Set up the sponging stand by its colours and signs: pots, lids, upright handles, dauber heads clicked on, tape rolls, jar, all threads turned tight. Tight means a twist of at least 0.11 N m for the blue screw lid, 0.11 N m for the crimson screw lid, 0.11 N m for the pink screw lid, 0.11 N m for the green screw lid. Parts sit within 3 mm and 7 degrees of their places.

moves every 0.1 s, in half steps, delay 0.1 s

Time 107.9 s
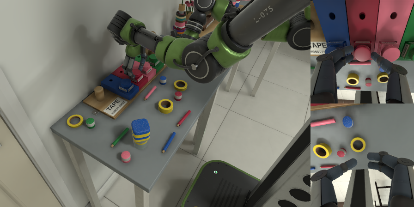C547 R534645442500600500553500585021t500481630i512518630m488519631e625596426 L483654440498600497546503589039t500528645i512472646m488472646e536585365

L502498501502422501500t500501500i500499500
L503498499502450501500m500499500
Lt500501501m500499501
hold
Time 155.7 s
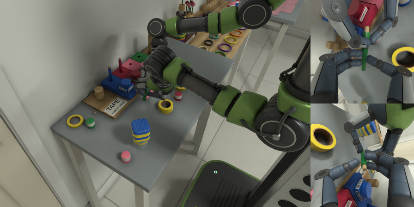C547 R497651414470532410459411482008t500487629i512511631m488512630e583585439 L493654408452576543583555495005t500516628i512493630m488494629e571596329

R502498501t500504501i500495500m500495500
Rt500504501i500495500m500495500
Rt500501499i500499499m500499499
Ri500499498
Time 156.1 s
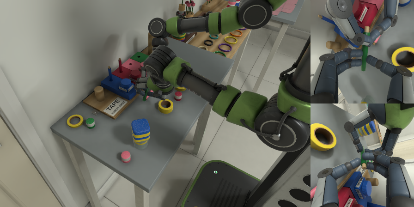C547 R497651415470532410459411482001t500489629i512508631m488508630e583585439 L493654408452576543583555495005t500516628i512493630m488494629e571596329

hold
Rt500503499i500497499m500497499
hold
Lt500496498i500504498m500504498
Lt500500499i500501500m500501500
Lt500501500i500499500m500499500
Lt500502500i500497500m500497500
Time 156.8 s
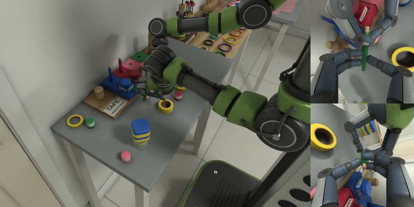C547 R497651415470532410459411482000t500490630i512508631m488507631e583585439 L493654408452576543583555495007t500517628i512492631m488493630e571596329

Lt500503500i500496500m500496500
Lt500508500i500488499m500488500
Lt500507501i500489500
Lt500502501m500491501
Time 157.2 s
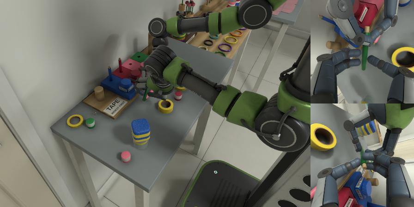C547 R497651415470532410459411482000t500490630i512508631m488507631e583585439 L493654408452576543583555495020t500522628i512485630m488486630e571596329

Lt500498501
hold
hold
hold
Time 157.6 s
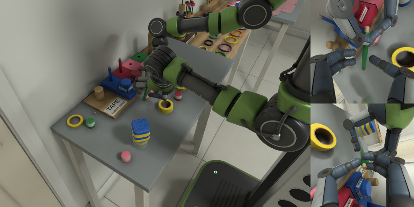C547 R497651415470532410459411482000t500490630i512508631m488507631e583585439 L493654408452576543583555495025t500522629i512479631m488480631e571596329

L507488490501496498500
L517470474502488494500
L519456453501468484500
L512450437499442468500
L502454427500418454500
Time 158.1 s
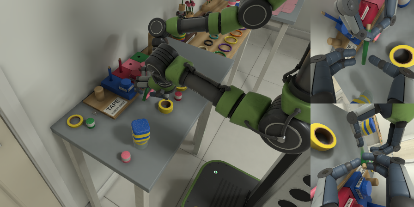C547 R497651415470532410459411482000t500490630i512508631m488507631e583585439 L495649403452579539586551504025t500522629i512479631m488480631e575596327

L495458429500404446500
R498486514506498500500 L492464432499398443500
R492464539516494501500 L491466434499396443500
R485438573537484501500 L490466432499396443500
